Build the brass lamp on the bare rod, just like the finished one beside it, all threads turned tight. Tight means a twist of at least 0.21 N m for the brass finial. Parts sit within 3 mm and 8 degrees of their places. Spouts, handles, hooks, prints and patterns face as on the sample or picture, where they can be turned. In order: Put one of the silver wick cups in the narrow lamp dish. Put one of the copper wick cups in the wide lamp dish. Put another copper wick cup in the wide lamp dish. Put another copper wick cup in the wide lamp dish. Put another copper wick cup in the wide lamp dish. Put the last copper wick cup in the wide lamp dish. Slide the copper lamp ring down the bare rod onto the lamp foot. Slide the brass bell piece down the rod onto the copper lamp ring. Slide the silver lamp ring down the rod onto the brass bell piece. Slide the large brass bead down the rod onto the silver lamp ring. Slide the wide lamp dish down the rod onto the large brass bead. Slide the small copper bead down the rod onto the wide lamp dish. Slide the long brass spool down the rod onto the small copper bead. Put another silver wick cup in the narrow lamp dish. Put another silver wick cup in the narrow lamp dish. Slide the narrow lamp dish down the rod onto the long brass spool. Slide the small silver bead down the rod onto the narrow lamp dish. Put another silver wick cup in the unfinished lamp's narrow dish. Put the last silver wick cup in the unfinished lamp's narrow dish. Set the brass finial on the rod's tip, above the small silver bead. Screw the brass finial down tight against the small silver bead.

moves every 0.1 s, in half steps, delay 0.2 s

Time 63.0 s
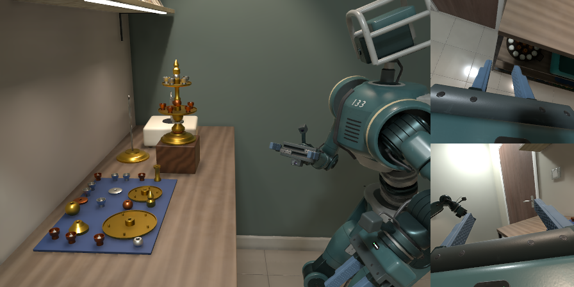C519 R556597502450464421416497555110e621643605 L552619375433574498497500600038e651611401

hold
hold
B501500497
B503500491
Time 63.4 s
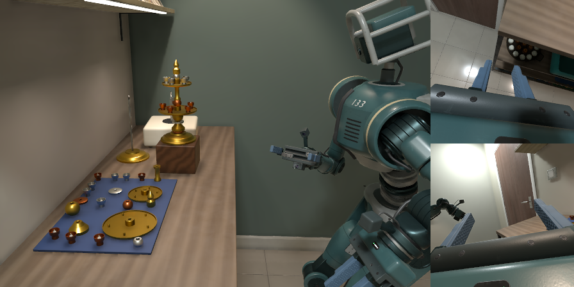C519 R556598501447463424418500557110e625645602 L552619375433574498497500600038e651611401

B506499482
B508499473
B511499464
B513499456
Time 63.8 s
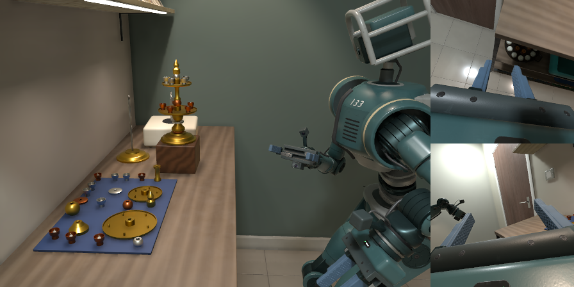C519 R555598503445463425419500559110e626645602 L547619377433574500500500600038e647611401

B516498449
B518498442
B519497436
B521497431
